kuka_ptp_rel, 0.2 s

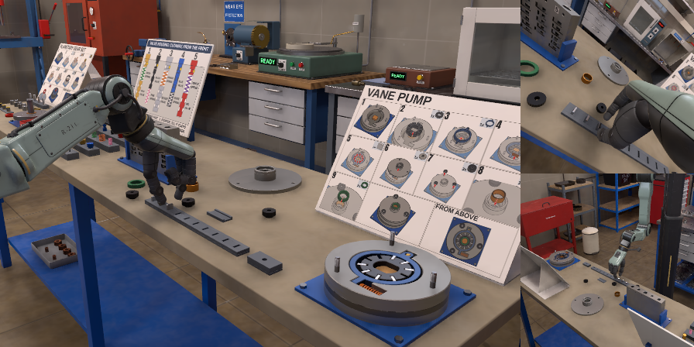R joints -68 -5 115 -13 -74 19, 274 414 46, 1 -1 -100, 67 75 0, 9, tips 20 36 149, 21 77 150, 8 52 90, -13 49 80. Torso joints 693. Base. Camera 622 -575 430, -14 94 -31, 99 15 0

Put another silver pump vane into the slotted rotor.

PTP_REL {A1 -0.07, A2 -0.18, A3 -1.91, A4 0.65, A5 2.06, A6 -0.51}
GRIP(9.5)
